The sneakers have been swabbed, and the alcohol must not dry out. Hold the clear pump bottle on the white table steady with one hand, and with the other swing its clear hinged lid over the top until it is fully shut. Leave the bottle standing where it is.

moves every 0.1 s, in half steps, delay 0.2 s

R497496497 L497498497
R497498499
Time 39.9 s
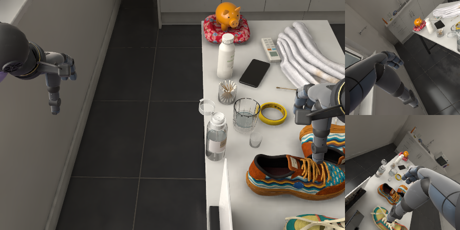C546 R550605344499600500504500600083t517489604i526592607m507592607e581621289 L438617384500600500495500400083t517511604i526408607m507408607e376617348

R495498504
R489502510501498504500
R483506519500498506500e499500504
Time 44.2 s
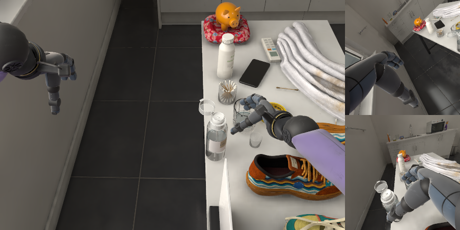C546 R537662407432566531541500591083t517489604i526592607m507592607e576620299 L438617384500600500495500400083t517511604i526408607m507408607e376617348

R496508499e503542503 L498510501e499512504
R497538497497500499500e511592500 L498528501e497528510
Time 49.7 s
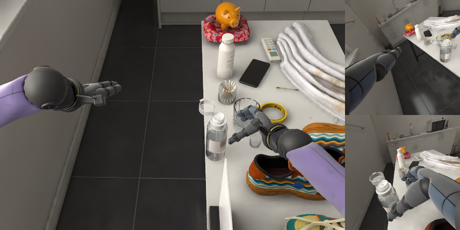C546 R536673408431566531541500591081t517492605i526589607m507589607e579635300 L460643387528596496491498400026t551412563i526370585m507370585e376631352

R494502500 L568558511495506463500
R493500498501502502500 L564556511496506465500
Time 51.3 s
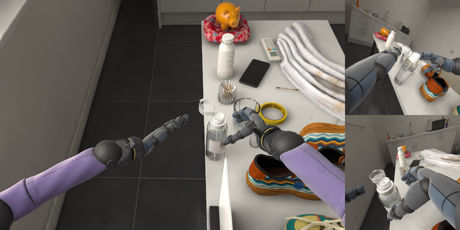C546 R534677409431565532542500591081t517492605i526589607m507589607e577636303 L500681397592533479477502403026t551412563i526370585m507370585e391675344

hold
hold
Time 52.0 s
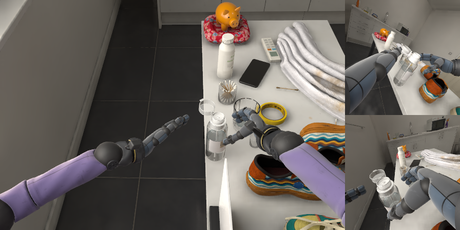C546 R534677409431565532542500591081t517492605i526589607m507589607e577636303 L500681397592532479477503403026t551412563i526370585m507370585e391676343

R482510504 L504500499e505486507
R467522510 L511502502e512478510
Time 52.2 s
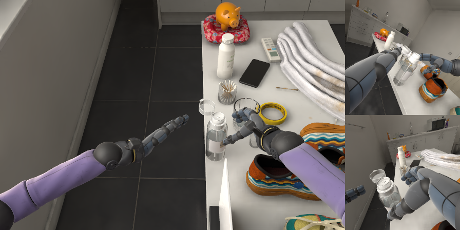C546 R534677409431565532542500591081t517492605i526589607m507589607e577636303 L500681397592532479477503403026t551412563i526370585m507370585e391676343

R462528512 L515502505499500503500e518474508
R464526513 L514502503e520476508
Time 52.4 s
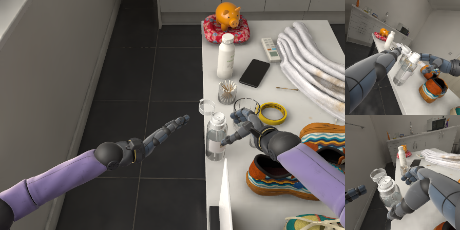C546 R530679411431565531542500591081t517492605i526589607m507589607e576636305 L501681397592532479477503403026t551412563i526370585m507370585e392674344

R471520508 L511500500e515478505
R479516506 L505500502e512484504
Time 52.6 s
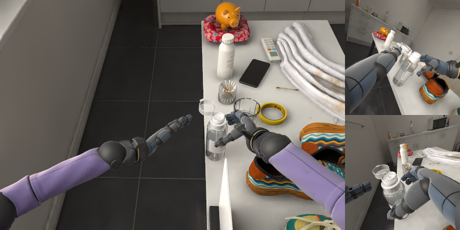C546 R527683412431565532542500591081t517492605i526589607m507589607e575637308 L503682398592533479477502403026t551412563i526370585m507370585e394671345

R488506502 L502498499e507490502
Le504496501
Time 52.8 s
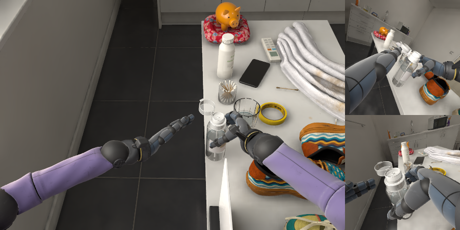C546 R525685413431565532542500591081t517492605i526589607m507589607e574639310 L504683399592533479477502403026t551412563i526370585m507370585e395670346

hold
hold
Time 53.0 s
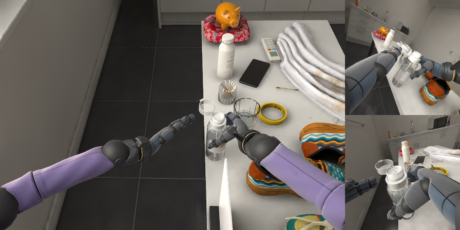C546 R524685414431565532542500591081t517492605i526589607m507589607e573639310 L504683399592533479477502403026t551412563i526370585m507370585e395669346

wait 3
R499496498
hold
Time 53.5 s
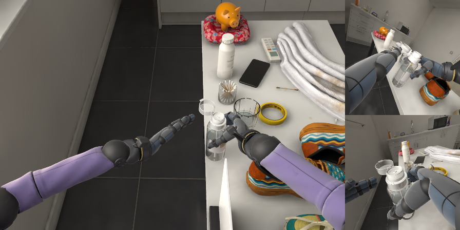C546 R524685414431565532542500591081t517492605i526589607m507589607e573639310 L504683399592533479477502403026t551412563i526370585m507370585e395669346

hold
R497498497
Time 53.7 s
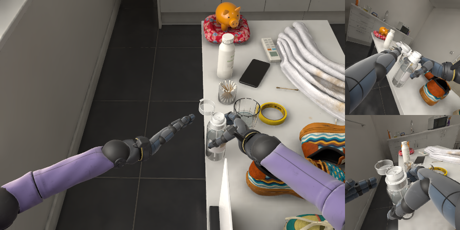C546 R525685414431565532542500591081t517492605i526589607m507589607e573639310 L504683399592533479477502403026t551412563i526370585m507370585e395669346

hold
R495498498499500498500t500515501i500488500m500488500 L501496496
L506496500e512482504
R494496496t500513500i500489500m500489500 L511494502e521472505
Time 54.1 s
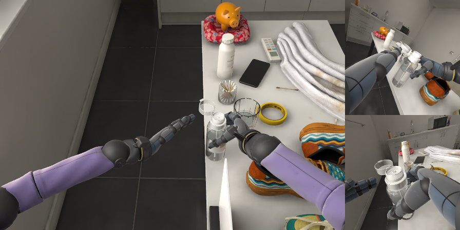C546 R524685414431566531542500591076t517494605i526586607m507586607e573639310 L505683399592533479477502403026t551412563i526370585m507370585e395669346

R494496496502500499500t500506500i500494500m500494500 L515494505e527472503
Rm500498500 L517494505502498499500e531482497
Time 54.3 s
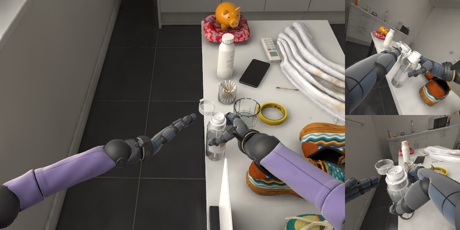C546 R524685414432566531542500591057t517505606i526578607m507578607e573639310 L506683400592533479477502403026t551412563i526370585m507370585e397666346

Rt500508500i500493499m500497499 L515496507e535496491
Rt501514500i500490499m500496500 L515494505e536504487
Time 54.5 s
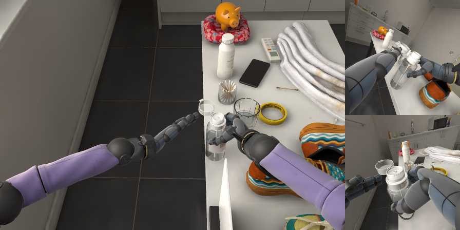C546 R524685414432566532542500591055t517506606i526576607m507576607e573639310 L508683401592533479477502403026t551412563i526370585m507370585e400664346

Rt501514499 L511496502e534506488
Rt501515499i500489499m500494500 L509496501e529504487
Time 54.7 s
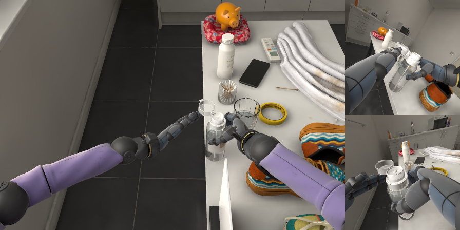C546 R524685414432566532542500591053t517507606i526575606m507575606e573639310 L510683403592533479477503403026t551412563i526370585m507370585e404664345

Ri500488499 L506496500e526504489
L504496499e521502492
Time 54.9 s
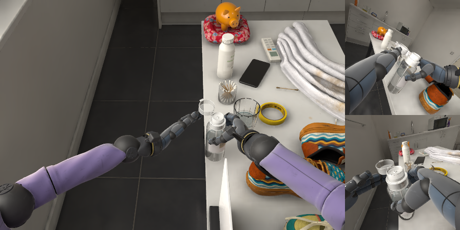C546 R524685414432566532542499591052t517508606i526575607m507575607e573639310 L512683403592533479477503403026t551412563i526370585m507370585e407664344

Rt500515498 Le511502496
hold
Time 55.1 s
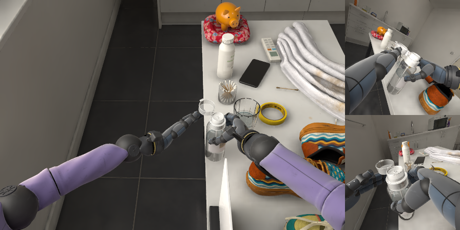C546 R524685414432566532542499591052t517508606i526575607m507575607e573639310 L513683404592533479477502403026t551412563i526370585m507370585e409664343

hold
L498494494
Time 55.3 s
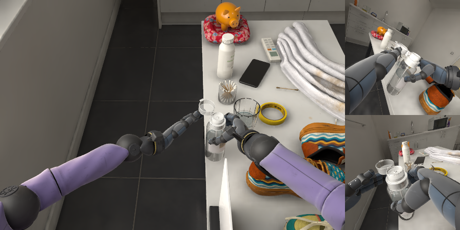C546 R524685414432566532542499591052t517508606i526575607m507575607e573639310 L513683404592533480477503403026t551412563i526370585m507370585e409664343

hold
hold
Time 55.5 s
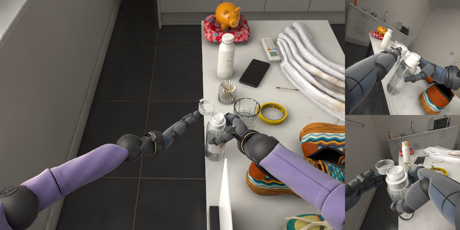C546 R524685414432566532542499591052t517508606i526575607m507575607e573639310 L513683404592533480477503403026t551412563i526370585m507370585e409664343

hold
hold
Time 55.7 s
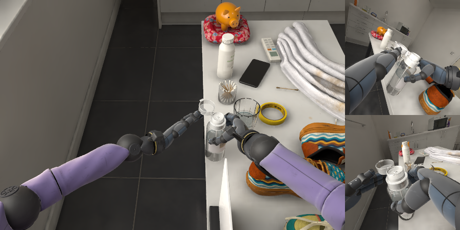C546 R524685414432566532542499591052t517508606i526575607m507575607e573639310 L513683404592533480477503403026t551412563i526370585m507370585e409664343

L493494492
hold
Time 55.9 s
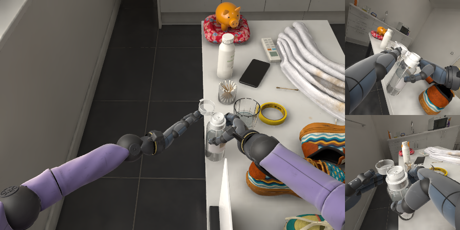C546 R524685414432566532542499591052t517508606i526575607m507575607e573639310 L513683404592533480477503403026t551412563i526370585m507370585e409664343

hold
hold
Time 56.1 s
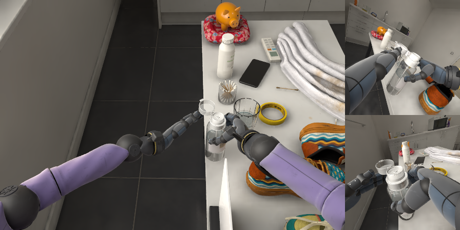C546 R524685414432566532542499591052t517508606i526575607m507575607e573639310 L512683404592533480477503403026t551412563i526370585m507370585e408664344

L492476501497504499500e501490504
L487456505496508499500e497476510
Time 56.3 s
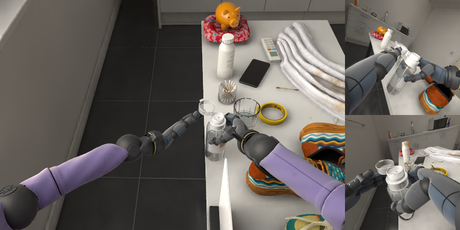C546 R524685414432566532542499591052t517508606i526575607m507575607e573639310 L512683404592533480477503403026t551412563i526370585m507370585e408664344

L484442504496508501500e495460515
L488434496495508504500e493454515
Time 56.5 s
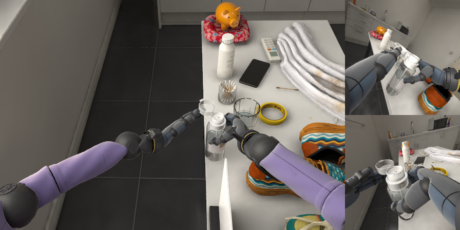C546 R524685414432566532542499591052t517508606i526575607m507575607e573639310 L512679405592533476475501403026t551412563i526370585m507370585e408661345

L496434484495510504500e495456510
L505442473495510504500e499462509
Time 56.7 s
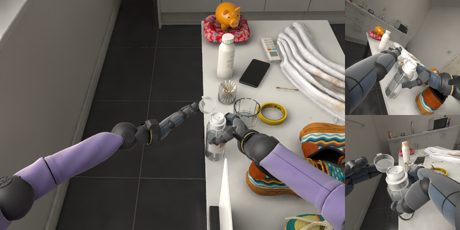C546 R524685414432566532542499591052t517508606i526575607m507575607e573639310 L510672405590533473472499404026t551412563i526370585m507370585e406656347

L512452464495510504500
L513466459495510504500
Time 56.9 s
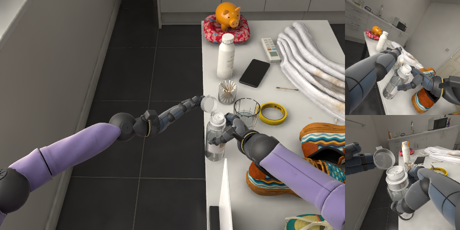C546 R524685414432566532542499591052t517508606i526575607m507575607e573639310 L511666403589534469468497405026t551412563i526370585m507370585e406651348

L512476462495510504500
L511482466495508504500
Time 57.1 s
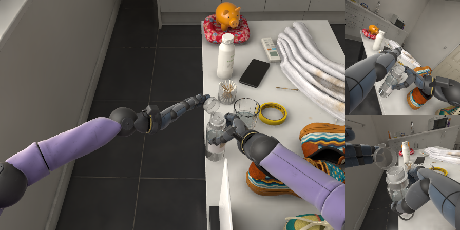C546 R524685414432566532542499591052t517508606i526575607m507575607e573639310 L513663398587535465465494407026t551412563i526370585m507370585e405648348

L513490465495508504500
L511498466495508504500
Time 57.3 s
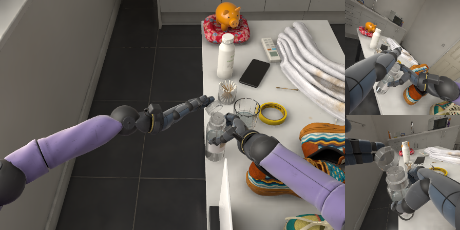C546 R524685414432566532542499591052t517508606i526575607m507575607e573639310 L514661395585536461462492408026t551412563i526370585m507370585e406646348

L509502471497508503500
L505504479499506503500
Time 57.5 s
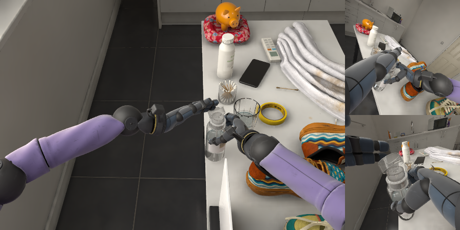C546 R524685414432566532542499591052t517508606i526575607m507575607e573639310 L516661392583536458459489409026t551412563i526370585m507370585e406646348

L501508485
L498506490
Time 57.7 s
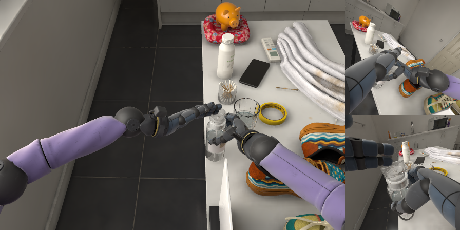C546 R524685414432566532542499591052t517508606i526575607m507575607e573639310 L517662390582537456457488410026t551412563i526370585m507370585e407646348

L498502494498500501500
hold
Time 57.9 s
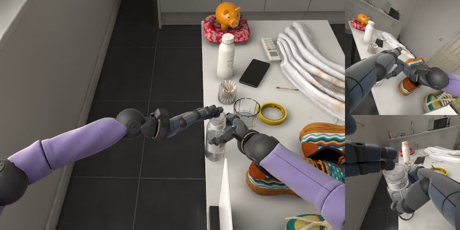C546 R524685414432566532542499591052t517508606i526575607m507575607e573639310 L517663389582537456457488411026t551412563i526370585m507370585e407647348

Lm500499499
hold
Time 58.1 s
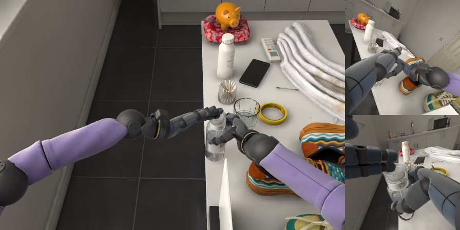C546 R524685414432566532542499591052t517508606i526575607m507575607e573639310 L517663389582537455457487411026t551412563i526370585m507370585e407647348

hold
Lm500499498
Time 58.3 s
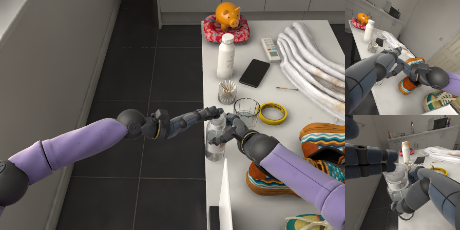C546 R524685414432566532542499591052t517508606i526575607m507575607e573639310 L517663389582537455457487411026t551412563i526370584m507370584e407647348

Rt499515499 L497498497
L499498498
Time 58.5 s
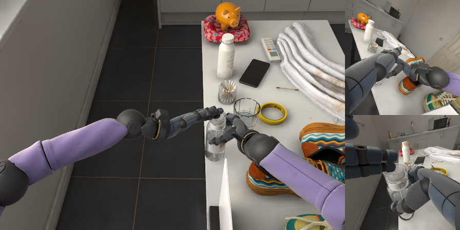C546 R524685414432566532542499591052t517508606i526575607m507575607e573639310 L517663389582537455457487411026t551412563i526370584m507370584e407647348

hold
L497498497i500501500
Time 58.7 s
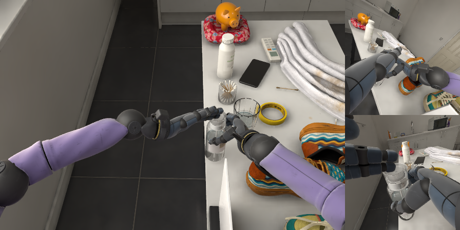C546 R524685414432566532542499591052t517508606i526575607m507575607e573639310 L517663389582537455457487411026t551412563i526370584m507370584e408647347

hold
Lm500500499
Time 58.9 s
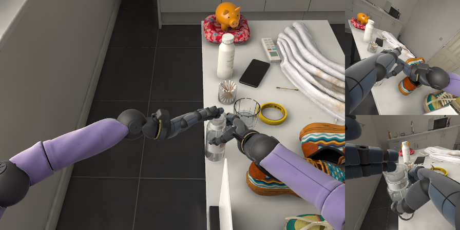C546 R524685414432566532542499591052t517507606i526575607m507575607e573639310 L518663389582537455457487411027t551412563i526370584m507370584e408647347

Rt500508500i500494500m500497500 L497492497m500501500
Rt501500500i500501500m500501500 L494484496
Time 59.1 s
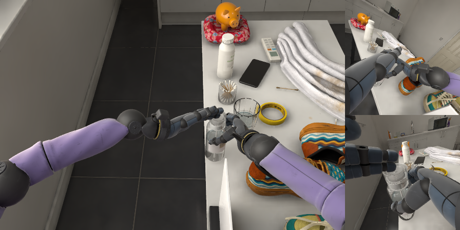C546 R524685414432566532542499591052t517507606i526575607m507575607e573639310 L517664389582537455457487411026t551412563i526370584m507370584e408647347

Rt500498500i500502500m500502500 L492476495
Rt500496500i500504500m500504500 L488470491i500501502m500501501
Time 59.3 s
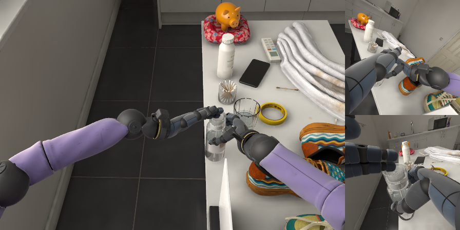C546 R524685414432566532542499591053t517507606i526575607m507575607e573639310 L517663389581537455457487411026t551412563i526371584m507371584e407646348

Rt500489500i500510500m500510500 L483470489m500501502
Rt500482498i500515500m500516500 L474472488
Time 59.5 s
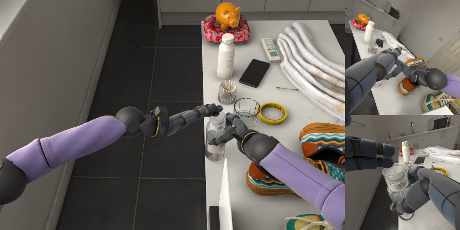C546 R524685414432566532542499591057t517505606i526577607m507577607e573639310 L516660389581537455457487411025t551412563i526371584m507371584e406645348

R502490495t500486498m500513500 L469474486i500499500m500499500
R513480489t500493498 L466476483i500499499m500499499e459476511
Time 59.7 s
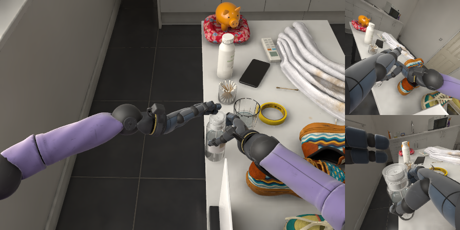C546 R524685414432566532542500591073t517496606i526585607m507585607e573639310 L514657388582537455457487411025t551412563i526371586m507371586e402642350

R527464482 L461478480e455474510
R539450477 L458480479e452478509
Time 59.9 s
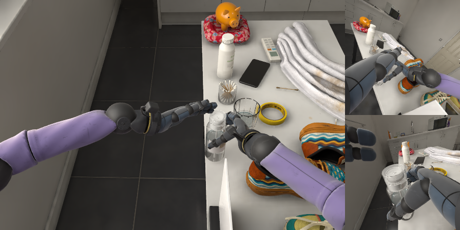C546 R526684413432566532542499591083t517489604i526591607m507591607e574638309 L511655386582537456457487411026t551412563i526370585m507370585e397639351

R544438475 L456484480i500499499m500499499e453482506
R544434475 L459488481i500500499m500500499e459486504
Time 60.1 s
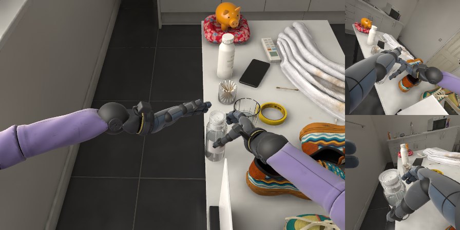C546 R530678411432566532542499591083t517489604i526592607m507592607e576636305 L506653384582537456457487411026t551412563i526370585m507370585e392636352

R540434477 L464488483i500501500m500501500e465490502
R534440481 L469490484i500501500m500501500e468494501
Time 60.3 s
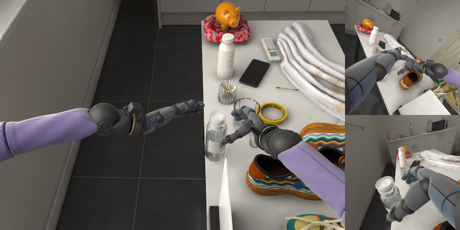C546 R535672408432566532542499591083t517489604i526592607m507592607e578634301 L502652383582537456457487411026t551412563i526370584m507370584e386633352

R527446486 L474494486e475496501
R517458489 L481494490e485500501
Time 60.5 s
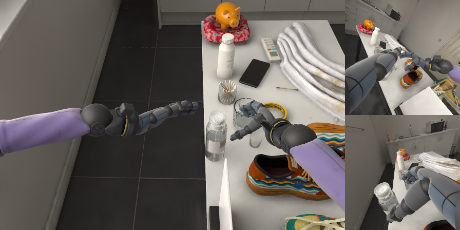C546 R539665406432566532542500591083t517489604i526592607m507592607e580633297 L499651381582537455457487411025t551412563i526371585m507371585e383631352

R510472492 Li500499500m500499500e494504500
L496498495
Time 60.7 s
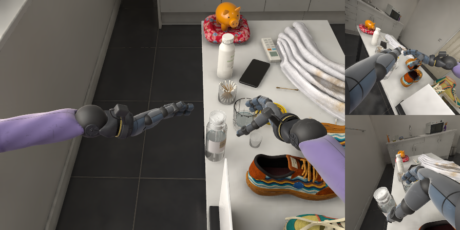C546 R542661405432566532542500591083t517489604i526592607m507592607e580633295 L497651381582537455457487411025t551412563i526371584m507371584e381630352

hold
hold
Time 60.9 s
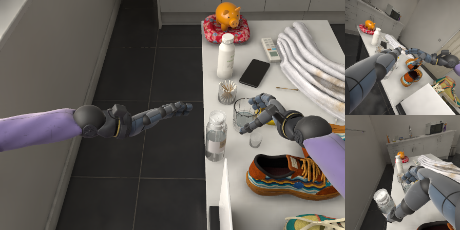C546 R542660405432566532542500591083t517489604i526592607m507592607e580633295 L497651380581537455457487411026t551412563i526370584m507370584e380630352

hold
L497496497502500499500
hold
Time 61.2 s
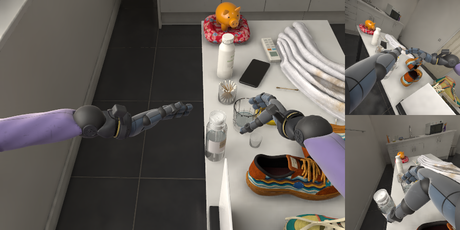C546 R542660405432566532542500591083t517489604i526592607m507592607e580633295 L497651380581537455457487411026t551412563i526370584m507370584e380630352

hold
L499498496
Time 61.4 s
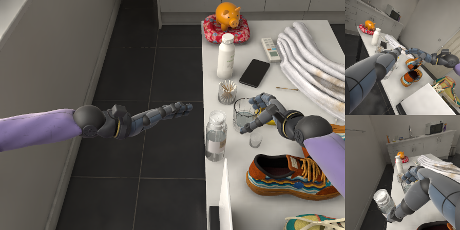C546 R542660405432566532542500591083t517489604i526592607m507592607e580633295 L496651380582537456457488411026t551412563i526370584m507370584e380630352

hold
hold
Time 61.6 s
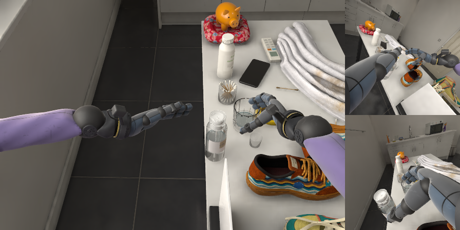C546 R542660405432566532542500591083t517489604i526592607m507592607e580633295 L496651380582537456457488411026t551412563i526370584m507370584e380630352

hold
hold
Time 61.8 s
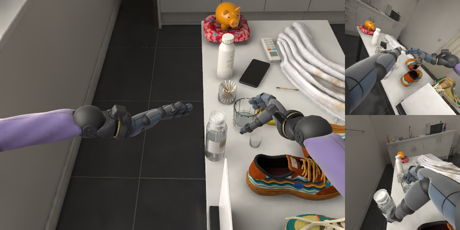C546 R542660405432566532542500591083t517489604i526592607m507592607e580633295 L497651380582537456457488411026t551412563i526370584m507370584e380630352

hold
hold
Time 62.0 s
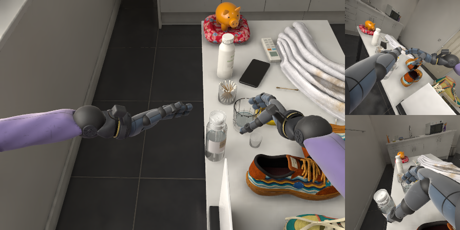C546 R542660405432566532542500591083t517489604i526592607m507592607e580633295 L497651380582537456457488411026t551412563i526370584m507370584e380630352

hold
